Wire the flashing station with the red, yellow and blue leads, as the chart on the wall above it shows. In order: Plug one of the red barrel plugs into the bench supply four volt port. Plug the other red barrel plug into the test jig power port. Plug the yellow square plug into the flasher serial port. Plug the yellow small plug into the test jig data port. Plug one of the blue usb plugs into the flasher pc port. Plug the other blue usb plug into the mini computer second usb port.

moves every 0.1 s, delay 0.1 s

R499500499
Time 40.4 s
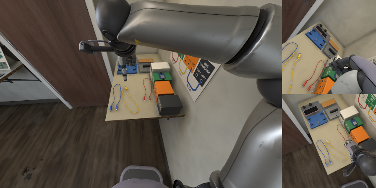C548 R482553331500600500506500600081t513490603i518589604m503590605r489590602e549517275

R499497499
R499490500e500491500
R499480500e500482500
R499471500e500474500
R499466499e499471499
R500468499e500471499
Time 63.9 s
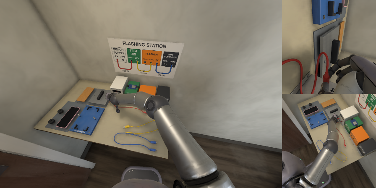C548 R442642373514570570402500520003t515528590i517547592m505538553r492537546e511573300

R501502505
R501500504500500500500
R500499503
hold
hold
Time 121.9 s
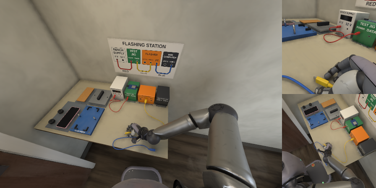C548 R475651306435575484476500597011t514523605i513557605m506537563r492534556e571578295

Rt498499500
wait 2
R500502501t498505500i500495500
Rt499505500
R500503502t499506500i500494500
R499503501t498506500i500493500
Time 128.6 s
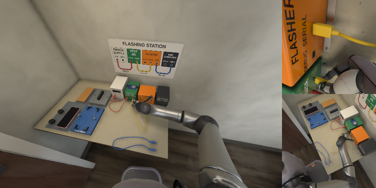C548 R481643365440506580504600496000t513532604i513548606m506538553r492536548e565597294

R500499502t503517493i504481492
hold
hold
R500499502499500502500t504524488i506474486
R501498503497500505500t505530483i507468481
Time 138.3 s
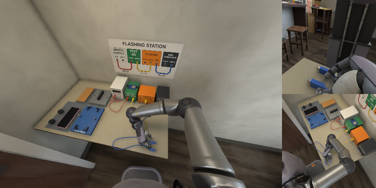C548 R511648292565575489484500401013t512521604i513558605m505536563r492534555e544580304

R504511499
R501508499
hold
hold
hold
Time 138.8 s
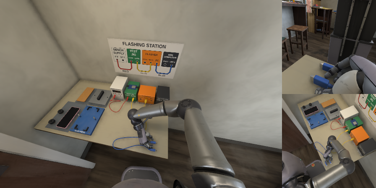C548 R512652292565575489484500401014t513521604i513558605m505536563r492534555e544581304

hold
Rt499505500i500494500
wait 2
Rt500504500i501494500
Rt500504500i501494500
Rt500504500i501494500
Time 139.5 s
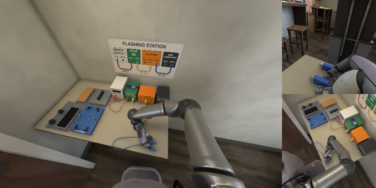C548 R512652292565575489484500401005t513525605i513551606m505536563r492534555e544581304

Rt499505500i500494500
Rt499502500
Rt500505498i501494497m500500499
Rt500510496i502490495m500500497r500500498
Rt500511496i502490495
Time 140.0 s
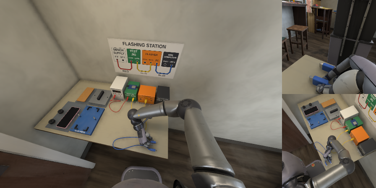C548 R512652292565575489484500401001t514527605i514546606m505536562r492534555e544581304

Rt500507498i501495498m500500497r500500497
Rt500505499i501496499m500500497
Rr500500498
Rm500500497r500500498
Ri501494498
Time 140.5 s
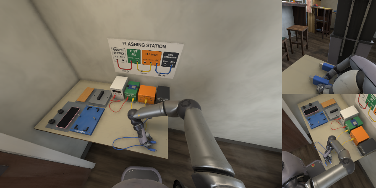C548 R512652292565575489484500401001t514528604i514547606m505536558r492534552e544581304

hold
hold
R500493500
R500485500501500500500
R500473499504497502500
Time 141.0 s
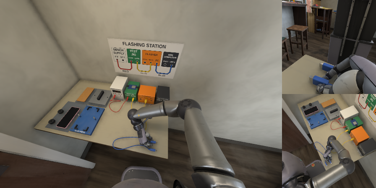C548 R512651292565575489484500401001t513528604i514547605m505536556r492534550e545580304

R500464499508494505500e515473500
R500458500514489509500
R501457505519485513500
R501465516523481515500i500495498m500501500r500501499
R501476528525479517500
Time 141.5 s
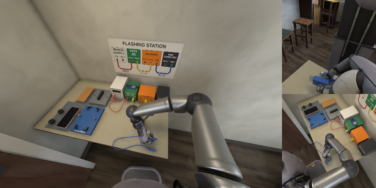C548 R512637293557582509495514401001t513528604i514547605m505536556r492534550e552566303

R501487538526478517500
R501494543526478518500
R502498545527478518500
R502500546527478518500
R503500546527477518500t501507498i501494498m500500499e535498484
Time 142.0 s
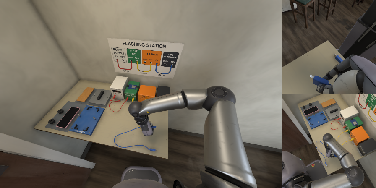C548 R512633310528581551515549414001t513528604i514547605m505537556r492535549e561558298

R503501546527477518500t501508498i501493498r500500499
R504501546527477518500t501509497i501491497m500500498r500501498
R505502546527477519500t502510497i502490497m500500498
R504504547527477519500t501511496i502489496
R505507546527477519500i502488495m500500498
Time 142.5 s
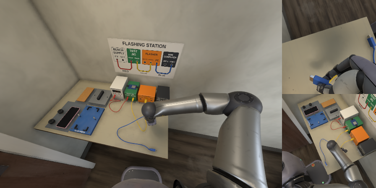C548 R512633330489559580521580444001t514529604i514546606m505537554r492536548e576561291

R505515543528478518500t501511496
R505523538527478518500
R506528533526479517500
R507527530523480516500
R508522525519483513500
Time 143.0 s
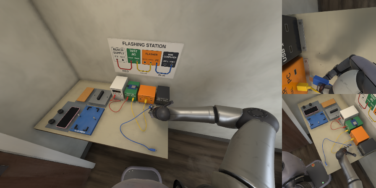C548 R513638347454520587509598482001t514528604i514546605m505538553r492536547e587574282

R507516520515487510500
R504510512510492506500
R503506506505496503500
Rt501510497i501491497r500500499
R500501500t501506498i501495498
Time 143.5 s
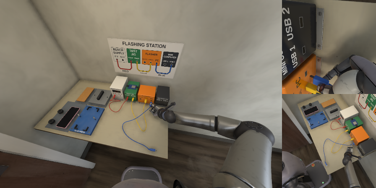C548 R514643353441500581500600500001t514528604i514546605m505538553r492536547e589582279

Rt501505499i501496499m500500501r500500501
Rm500500502
Rr500499502
R499500502499500500500m500500502
R499500504497500500500
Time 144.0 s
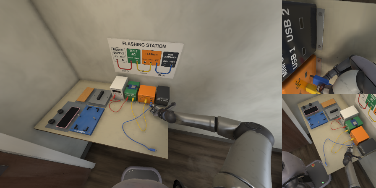C548 R515643353441500581500600500001t514528604i514547606m505537554r492535548e589582279

R499501506496500499500
R499500507496500499500
R499500507497500499500
R500499506
R500500505
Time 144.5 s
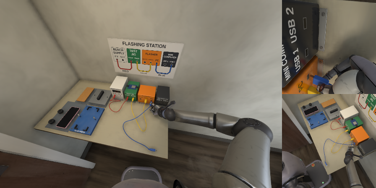C548 R515643356441504580500600495001t514528604i514547606m505537555r492535549e587578282

R500500504
R500499504
R500499503
Rt502506498i501493497
Rt502507498i501491497
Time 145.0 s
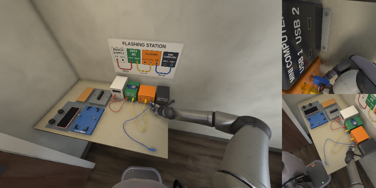C548 R515643357441504580500600495001t513529604i514547606m505537555r492535549e587578283

Rt502508498i501490497m500500499r500501499
Rt502509497i501489496m500500498
Rt503514495i503485494
R500499501t504523490i505476488
R501499501t505530484i506470481
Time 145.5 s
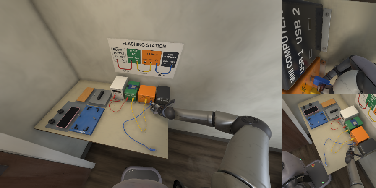C548 R515643357441504580500600495000t513529604i514546606m505538554r492536548e587578283

R502498502i506470481
Rt505530485i506469481r500500499
R502498504498500502500i507469481
R502498506496501504500m500500499
R502497510495501507500
